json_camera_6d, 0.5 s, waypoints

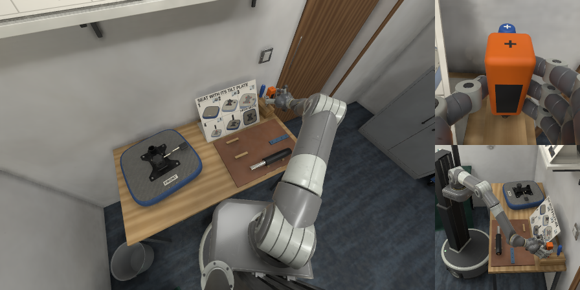R 361 -330 1118, -39 -46 80, 90 -36 23, 36, tips 0 -31 175, 30 28 178, 0 29 178, -30 29 178. Base. Head 5 57. Camera 932, 0 -54 -84
{"arm": {"position": [0.361, -0.330, 1.118], "rotation": [-0.180, -0.812, -0.555, 0.904, -0.360, 0.233], "gripper": 0.036, "thumb": [0.000, -0.031, 0.175], "index": [0.030, 0.028, 0.178], "middle": [0.000, 0.029, 0.178], "ring": [-0.030, 0.029, 0.178]}, "base": [0.000, 0.000, 0.000], "head": [0.088, 1.003]}

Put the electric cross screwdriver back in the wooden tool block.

{"arm": {"position": [0.361, -0.331, 1.117], "rotation": [-0.180, -0.811, -0.556, 0.904, -0.360, 0.232], "gripper": 0.046, "thumb": [0.000, -0.035, 0.175], "index": [0.030, 0.034, 0.178], "middle": [0.000, 0.034, 0.178], "ring": [-0.030, 0.035, 0.178]}, "base": [0.000, 0.000, 0.000], "head": [0.088, 1.003]}
